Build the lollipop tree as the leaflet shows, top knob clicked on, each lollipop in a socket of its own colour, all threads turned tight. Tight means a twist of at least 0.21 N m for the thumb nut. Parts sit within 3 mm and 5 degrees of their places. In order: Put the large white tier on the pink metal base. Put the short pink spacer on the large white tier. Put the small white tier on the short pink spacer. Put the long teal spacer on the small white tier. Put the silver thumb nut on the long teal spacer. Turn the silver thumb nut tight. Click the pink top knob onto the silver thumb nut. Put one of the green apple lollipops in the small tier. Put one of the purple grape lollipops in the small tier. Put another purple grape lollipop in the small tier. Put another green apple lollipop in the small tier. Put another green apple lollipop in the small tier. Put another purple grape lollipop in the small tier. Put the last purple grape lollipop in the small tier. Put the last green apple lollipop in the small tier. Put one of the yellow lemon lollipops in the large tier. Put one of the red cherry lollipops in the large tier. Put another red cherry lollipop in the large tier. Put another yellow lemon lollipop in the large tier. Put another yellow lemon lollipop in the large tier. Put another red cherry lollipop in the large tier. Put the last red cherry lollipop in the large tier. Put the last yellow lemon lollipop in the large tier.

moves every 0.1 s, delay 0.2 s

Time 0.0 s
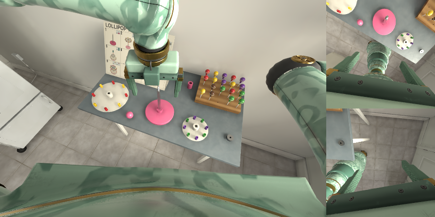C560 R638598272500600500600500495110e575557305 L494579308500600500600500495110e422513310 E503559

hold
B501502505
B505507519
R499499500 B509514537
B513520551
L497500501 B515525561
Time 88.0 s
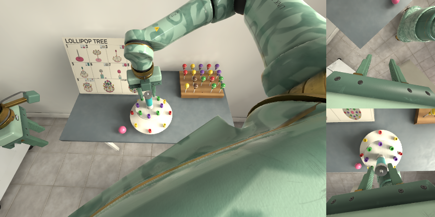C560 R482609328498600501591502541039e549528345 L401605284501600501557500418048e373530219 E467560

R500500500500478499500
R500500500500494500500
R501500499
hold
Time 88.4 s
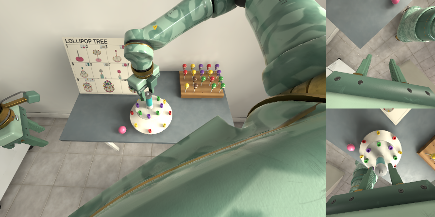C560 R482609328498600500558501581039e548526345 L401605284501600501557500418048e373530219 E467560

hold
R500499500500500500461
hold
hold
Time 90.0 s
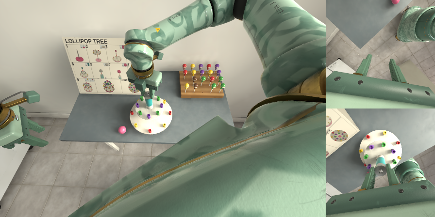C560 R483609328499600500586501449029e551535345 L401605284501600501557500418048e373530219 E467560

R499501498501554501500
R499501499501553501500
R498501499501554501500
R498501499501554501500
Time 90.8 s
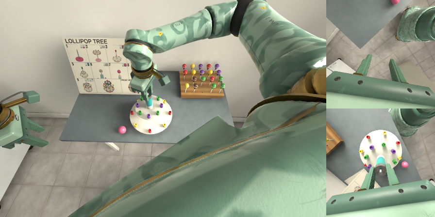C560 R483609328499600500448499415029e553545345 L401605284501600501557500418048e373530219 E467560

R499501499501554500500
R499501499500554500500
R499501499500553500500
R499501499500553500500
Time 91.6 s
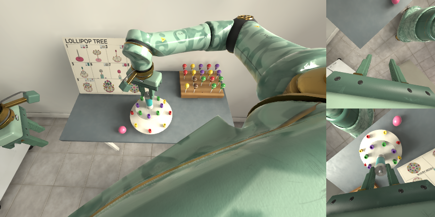C560 R483609328498600501415498552029e554557342 L401605284501600501557500418048e373530219 E467560

R500502497500554500500
R501502497500542500500
R501501497500520500500
hold
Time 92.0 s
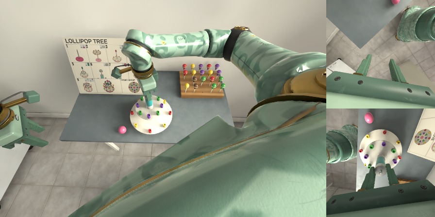C560 R482609329498600501476499597029e554563341 L401605284501600501557500418048e373530219 E467560

hold
R501499499500500500500
hold
hold
hold
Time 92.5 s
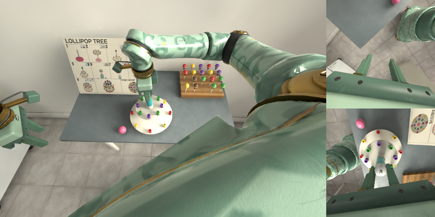C560 R482609329498600501486499599029e554563341 L401605284501600501557500418048e373530219 E467560

R501499499500500500500
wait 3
R501499499500499500510
hold
hold
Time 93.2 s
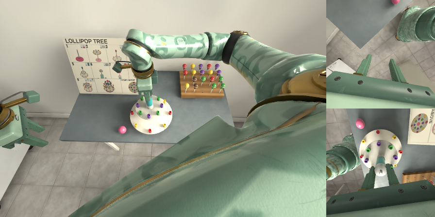C560 R483609329498600501487499599039e554563340 L401605284501600501557500418048e373530219 E467560

R500500499500484500500
R500501498500461500500
R500501498500447500500
R500500499500443500500
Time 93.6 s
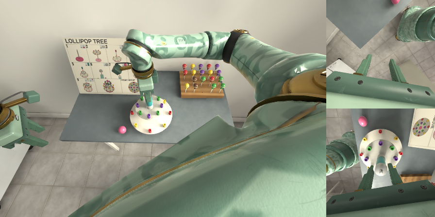C560 R483609328498600501461499592039e554561341 L401605284501600501557500418048e373530219 E467560

R500500500499442500500
R500500501499443500500
R501499501500443500500
R501499500500442500500
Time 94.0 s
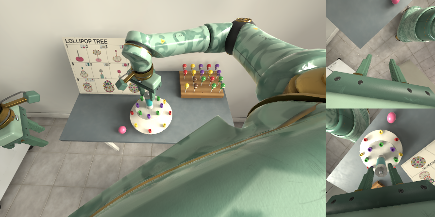C560 R482609328499600500405499532039e554554343 L401605284501600501557500418048e373530219 E467560

R500499499500443500500
R500499500500442500500
R500499500500442500500
R500499500499443500500
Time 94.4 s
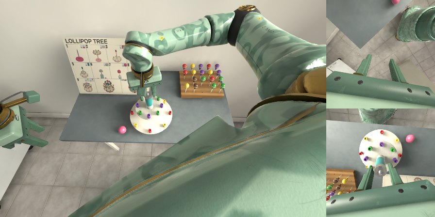C560 R482609328498600501414499450039e553548345 L401605284501600501557500418048e373530219 E467560

R500499500499442500500
R500499500500443500500
R500500500500443500500
R501499500500442500500
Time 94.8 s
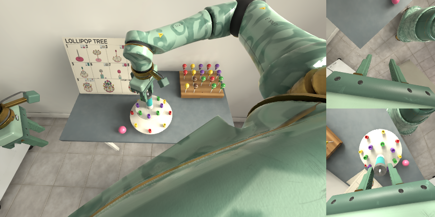C560 R482609328498600501480500402039e553542345 L401605284501600501557500418048e373530219 E467560

R501499500500442500500
R501499500500442499500
R500500500500441499500
R499499500500442500500
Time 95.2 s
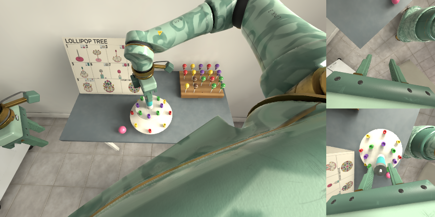C560 R483609328498600501560502420039e551536345 L401605284501600501557500418048e373530219 E467560

R500499500500443500500
R501499500500442499500
R500499500500443499500
R500499500500443499500
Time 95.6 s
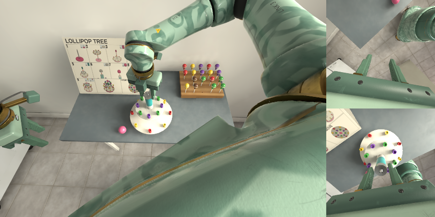C560 R482609328498600501600502493039e550531345 L401605284501600501557500418048e373530219 E467560

R500500500500443500500
R500500500500442499500
R500499500500456499500
R500499500500479500500
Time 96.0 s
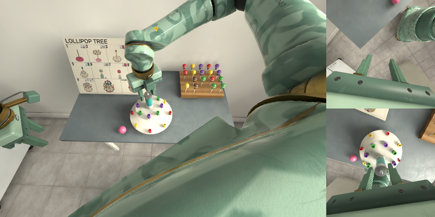C560 R482609328498600500572501570039e548527345 L401605284501600501557500418048e373530219 E467560

hold
hold
R501499499500500500461
hold
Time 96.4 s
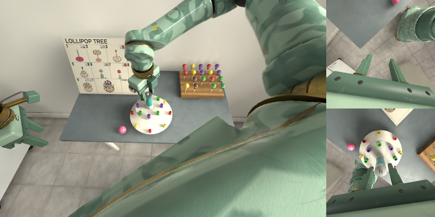C560 R482609328498600500557501582039e548526345 L401605284501600501557500418048e373530219 E467560

hold
R500500500
R500500500500501500500
R500500500500514500500
R500500500500534500500
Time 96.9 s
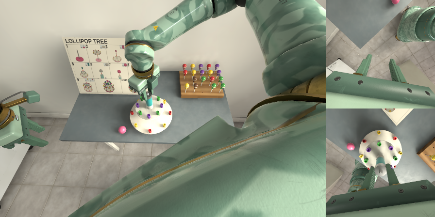C560 R482609328498600500558501582029e548526345 L401605284501600501557500418048e373530219 E467560

R500500500500548500500
R500500499500552500500
R500500499500552501500
R500500499500552501500
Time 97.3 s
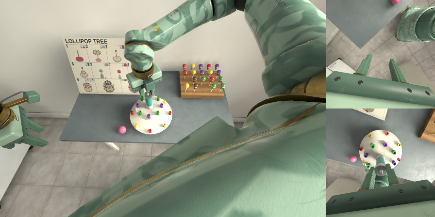C560 R482609328498600501594501534029e549529345 L401605284501600501557500418048e373530219 E467560

R500500499500552501500
R499500499500553501500
R499500499500553501500
R499501499500552501500
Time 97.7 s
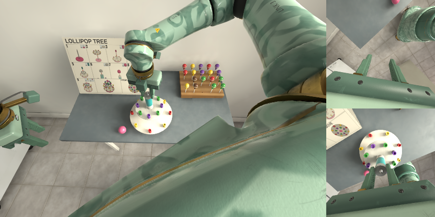C560 R483609328499600501591501459029e550533345 L401605284501600501557500418048e373530219 E467560

R499501499500552501500
R499501499501552501500
R499501499501552501500
R499501499501553501500
